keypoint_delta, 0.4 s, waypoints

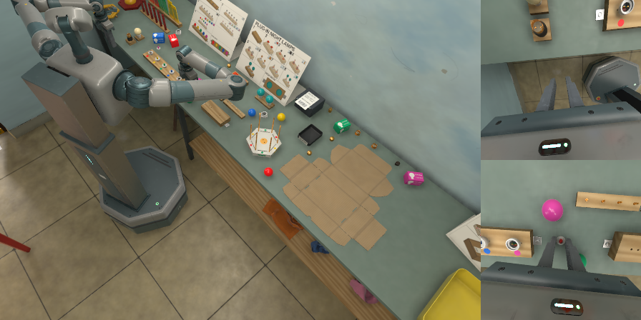R -274 1345 1289, 0 100 0, 60 0 -80, 25. L -773 1282 1613, 0 100 0, 70 0 -71, 25. Base. Camera 1364, 1 85 52, 100 -1 0

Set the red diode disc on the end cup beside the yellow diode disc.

R500502500515499480484500520 L500500500500500500500500500 B500500500
